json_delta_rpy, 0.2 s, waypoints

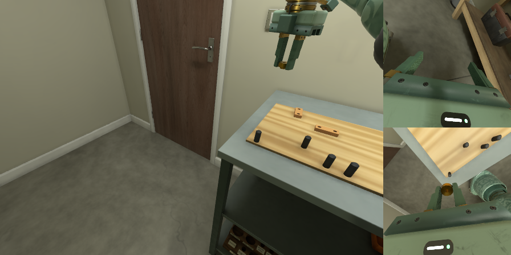R 638 -387 1113, 0 0 -100, -97 -25 0, 27. L -113 357 383, -86 -8 -51, -27 91 31, 110. Base. Head -14 34. Camera 223 -20 1237, 80 -20 -56, -25 -97 0

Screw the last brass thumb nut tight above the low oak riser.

{"right": {"position": {"x": -24.0, "y": -36.0, "z": 14.4}, "rotation": {"roll": 0.0, "pitch": 0.0, "yaw": 15.0}, "grip": 0.00}, "left": {"position": {"x": -0.1, "y": -0.2, "z": 0.3}}, "base": {"forward": -0.1, "left": 0.0, "turn_left": 0.0}}
